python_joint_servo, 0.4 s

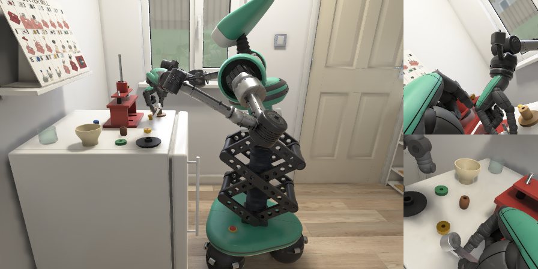R joints 88 -2 -71 90 62 -64 54, 427 276 920, -29 36 -88, 74 67 3, 3, tips 15 33 124, 16 56 126, 7 45 63, -10 43 56, -22 42 51. L joints -33 51 72 123 142 -65 -49, 377 344 1021, 39 -59 -71, -50 51 -70, 25, tips 15 -19 124, 15 -75 125, 6 -43 74, -10 -40 66, -22 -39 59. Torso joints 150. Base. Camera 1 1309 1219, 20 -92 -35, -98 -22 2
right.servo_j([1.542, -0.029, -1.236, 1.567, 1.087, -1.109, 0.940])
right.gripper.move(0.003)
right.move_thumb(0.015, 0.033, 0.124)
right.move_index(0.016, 0.056, 0.126)
right.move_middle(0.007, 0.045, 0.063)
right.move_ring(-0.010, 0.043, 0.056)
right.move_little(-0.022, 0.042, 0.051)
left.servo_j([-0.580, 0.898, 1.254, 2.138, 2.482, -1.142, -0.860])
left.gripper.move(0.025)
left.move_thumb(0.015, -0.019, 0.124)
left.move_index(0.015, -0.075, 0.125)
left.move_middle(0.006, -0.043, 0.074)
left.move_ring(-0.010, -0.040, 0.066)
left.move_little(-0.022, -0.039, 0.059)
torso.move(0.150)
base.move(0.000, 0.000, 0.000)

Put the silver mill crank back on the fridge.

right.servo_j([1.777, -0.089, -1.430, 1.560, 1.063, -1.167, 1.069])
right.gripper.move(0.000)
right.move_thumb(0.016, 0.045, 0.120)
right.move_index(0.018, 0.043, 0.121)
right.move_ring(-0.010, 0.042, 0.056)
left.servo_j([-0.580, 0.898, 1.252, 2.138, 2.482, -1.142, -0.861])
left.move_middle(0.006, -0.044, 0.073)
left.move_little(-0.021, -0.039, 0.059)
